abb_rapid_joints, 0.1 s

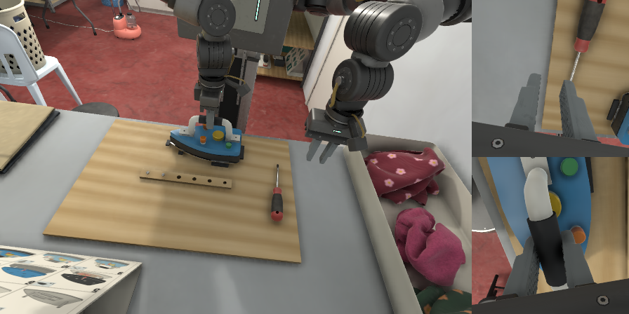R joints 104 -3 -107 110 -69 7 -74, 401 10 912, 0 0 -100, 99 11 0, 24. L joints 114 39 -119 108 -72 14 -24, 508 301 964, 0 0 -100, 0 -100 0, 22. Torso joints 713. Camera 917 126 1367, -66 -3 -75, -17 98 11
T_ROB_R: MoveAbsJ [103.7,-3.3,-107.1,109.9,-68.7,7.1,-74.0], vmax, fine, tool0;
T_ROB_R: g_MoveTo 23.5;
T_ROB_L: MoveAbsJ [113.8,39.0,-118.5,107.8,-71.9,13.7,-23.8], vmax, fine, tool0;
T_ROB_L: g_MoveTo 21.7;
Set_torso [712.8];

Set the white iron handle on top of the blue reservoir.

T_ROB_R: MoveAbsJ [103.5,-2.9,-107.0,110.1,-68.4,6.9,-74.1], vmax, fine, tool0;
T_ROB_R: g_MoveTo 34.5;
